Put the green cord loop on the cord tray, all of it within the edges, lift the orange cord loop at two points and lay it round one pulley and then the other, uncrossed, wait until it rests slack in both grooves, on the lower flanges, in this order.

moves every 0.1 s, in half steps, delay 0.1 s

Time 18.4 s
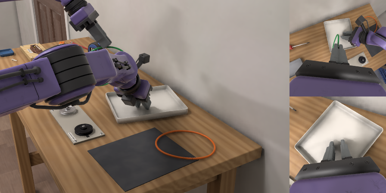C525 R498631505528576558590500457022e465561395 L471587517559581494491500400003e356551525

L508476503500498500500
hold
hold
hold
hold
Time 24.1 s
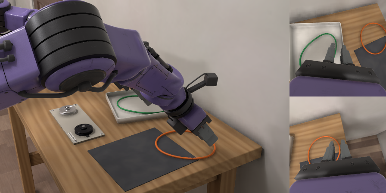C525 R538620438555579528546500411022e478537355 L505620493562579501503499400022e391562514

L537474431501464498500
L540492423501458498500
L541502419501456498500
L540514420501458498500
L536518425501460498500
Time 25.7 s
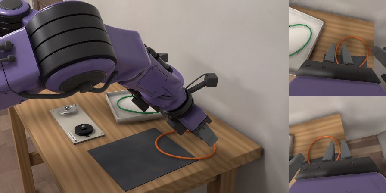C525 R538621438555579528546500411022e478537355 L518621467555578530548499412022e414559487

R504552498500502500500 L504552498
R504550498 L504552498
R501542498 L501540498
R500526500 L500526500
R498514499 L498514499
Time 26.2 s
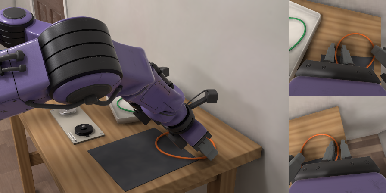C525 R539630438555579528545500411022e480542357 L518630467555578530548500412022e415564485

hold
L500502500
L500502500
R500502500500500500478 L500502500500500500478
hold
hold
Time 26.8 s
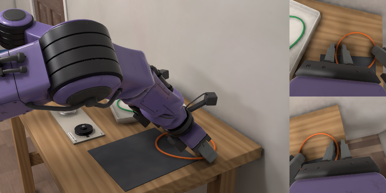C525 R539632437555579528545500411022e480543358 L518632467555578530548500412022e415565485

hold
hold
hold
R500500500 L500500500
R496492502 L496492502
R489480502499500502500 L490480503500502500500
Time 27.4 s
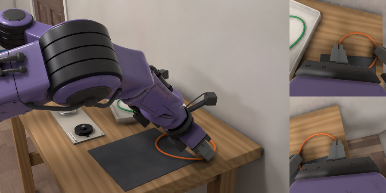C525 R539632437555578528545500411003e480543358 L518632467555578530548500412003e415565485

R477458505 L478460506
R464442509 L466442510499502502500
R448436514499502502500 L450436515
R433444518 L436442521498502503500
R415458523499504502500 L418458525499502504500
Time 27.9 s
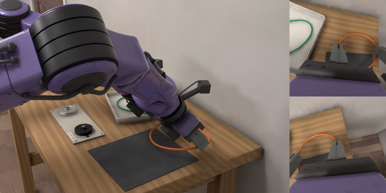C525 R533624439555579528545500411003e478537356 L513624468556578529546499411003e411559492

R401472525499504502500 L406472528498504506500
R393482526498504503500 L395484530
R389488528498504503500 L391490532498504506500
R386494529498504503500e472470539 L388494533
R386498529499504502500e470472545 L388500533498504506500
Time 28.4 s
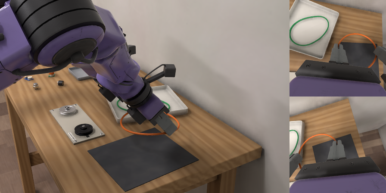C525 R513617444554580526542500409003e474529359 L494617474555579527544500410003e398551507

R386502529499504502500 L388502533498504506500
R386502529499504502500 L389502534498504506500
R384506528498504503500 L389504531498502506500
R386504529 L389504531496502505500
R389504528499504502500 L390506529496504505500
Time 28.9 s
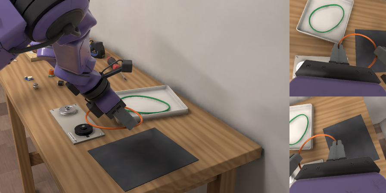C525 R491617449554581524540500408003e468524370 L473617480553581524542500409003e379548519

R393504526499504502500 L396504531498504506500
R412504520 L415504525
R435502515500502503500 L437504519499502504500
R464502509 L464502509
hold
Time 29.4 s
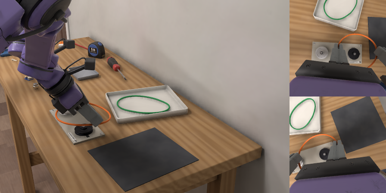C525 R468618455554582521537500407003e462523380 L451618487551583522539500408003e359550525

hold
hold
R500506500 L500504500
R500514500 L500506500
R500528500 L500512500
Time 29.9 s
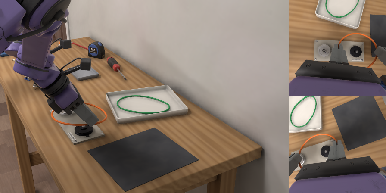C525 R466618456553582522537500407003e461523381 L449618487551584521539500408003e357550525

R500538500 L501518498
R500546500e498520523 L501522498
R500548503 L501522498
R499542502 L501518498
R500532500500500500521 L500512500
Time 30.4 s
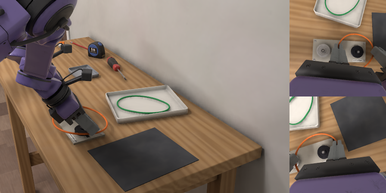C525 R467625456553582522537500407003e461527385 L449621487550584521539500408003e358551525

R500520500 L500508500
L500504500500498500500
hold
hold
R500498500
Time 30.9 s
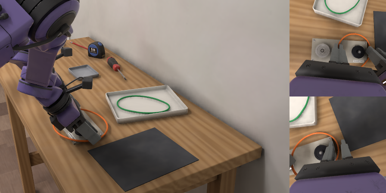C525 R466630456553582521537500407024e462529387 L449624487550584521539500408003e359552525

R500494500
R500482500 L499498502
R498466499 L496498505
R497450493 L489496515
R496440485 L481496526501498498500
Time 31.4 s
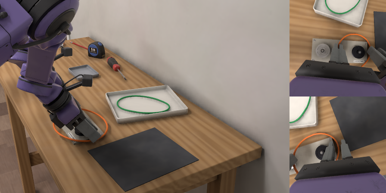C525 R466628456553582522537500407024e462528386 L449624487550584522540500408003e359552525

R493438468 L471494541502496497500
R486442451 L461494551502494494500
R482450436498498499500 L456494557503492492500
R478454425499494502500 L456494557505490494500
R476458421496486505500 L463498552504492495500
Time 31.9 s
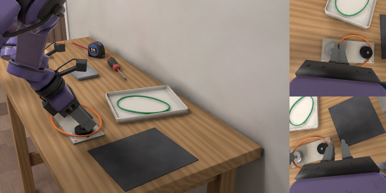C525 R464616449553582522538500407024e461519376 L443623496552582524542499409003e346554526

R475460418494478508500 L471504541502494497500
R476462421493470510500 L481508530
R475466428493466510500e504482385 L486510522
R479472443493470510500e502490401 L490510517
R483480458494476508500e501496427
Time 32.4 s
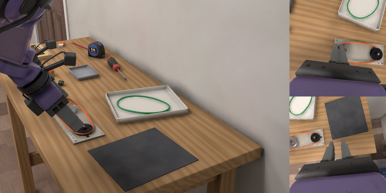C525 R459607433545585528552500415024e463513354 L437623504553580527546499411003e335558525

R490490476 L495504506
hold
hold
hold
L499504502
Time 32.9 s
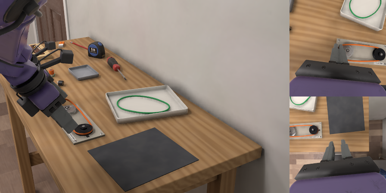C525 R457605427539587530561500421024e463513345 L436624505553580527546499411003e333559525

L500508500
L500518500
L500524500
L505524504500504500500
L510520507500508500500
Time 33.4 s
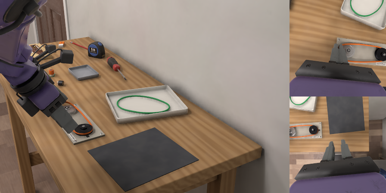C525 R457605427539587530561500421024e463513345 L436627505553580527546500411003e334559525

L517512507500516500500
L521508508500522500500
L524504508500532500500
L524502505500540500500
L523500502500544500500
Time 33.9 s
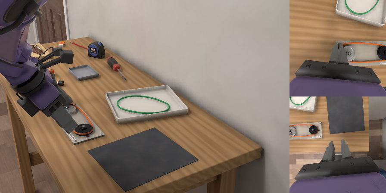C525 R457605427539587530561500421024e463513345 L440630507557580519532500405003e335559525

L523498499500546500500
L522498496500548500500
L522498494500548497500
L520498492500548497500e504500501
L520498490500548497500e513500502
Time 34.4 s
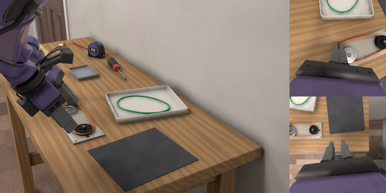C525 R457605427539587530561500421024e463513345 L445630506560580499499500400003e335559525

R500498500 L518498488500548500500
L519498487500548500500
L516498484500548500500
L516498482498548499500
L514498481498548499500
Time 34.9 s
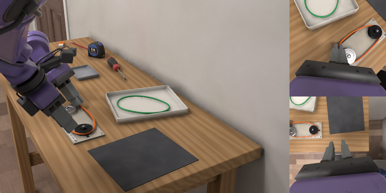C525 R457605427539587530561500421024e463513345 L449630503556580479465500406003e339558526

L512500479498548499500
L512498479501548498500
L512500477501548498500
L511500478500542500500
L508502481500532500500
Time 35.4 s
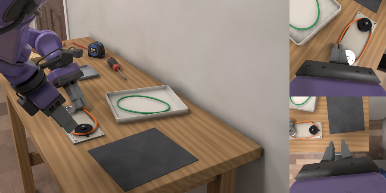C525 R457605427539587530561500421024e463513345 L451630499546580461435500424003e346558527

L507500487498520499500
L503500492498512499510
hold
L498500499500502500500
L498500499
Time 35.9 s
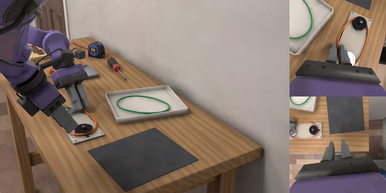C525 R457605427539587530561500421024e463513345 L452630497541580455426500433013e351558527

hold
L498496499
L498490499
L496478502
L493462507
L488446516
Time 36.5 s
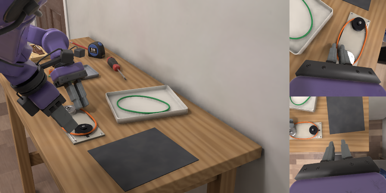C525 R457605427539587530561500421024e463513345 L452629497540580455426500433013e350557527

L482434529502498501509
L475424549502494501500
L469418567502490504500
L468418583502486504500
L470422587504484505500
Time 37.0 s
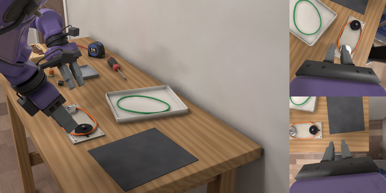C525 R457605427539587530561500421024e463513345 L447613506542580458429500430022e343555526

L475438576504486505500
L482454556504490505500
L489474532
L497488515
L499498504500498500500
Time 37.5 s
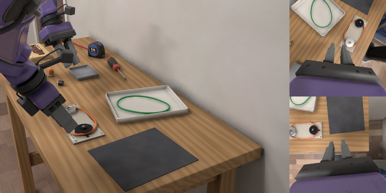C525 R457605427539587530561500421024e463513345 L443602519543582463435499424022e337553525

hold
hold
hold
hold
hold
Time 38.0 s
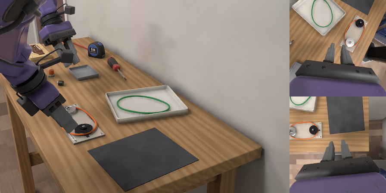C525 R457605427539587530561500421024e463513345 L443602519543582463435499424022e337553525

hold
hold
hold
hold
hold
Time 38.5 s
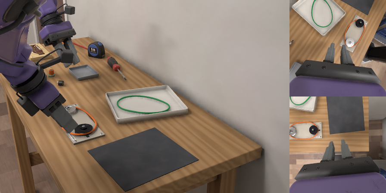C525 R457605427539587530561500421024e463513345 L443602519543582463435499424022e337553525

hold
hold
hold
hold
hold
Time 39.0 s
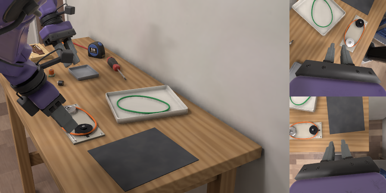C525 R457605427539587530561500421024e463513345 L443602519543582463435499424022e337553525

hold
hold
hold
hold
hold
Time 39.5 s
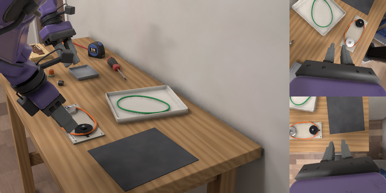C525 R457605427539587530561500421024e463513345 L443602519543582463435499424022e337553525

hold
hold
hold
hold
hold
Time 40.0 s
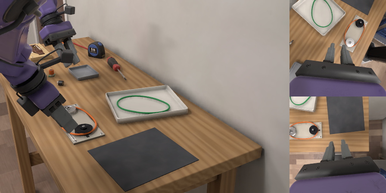C525 R457605427539587530561500421024e463513345 L443602519543582463435499424022e337553525

done
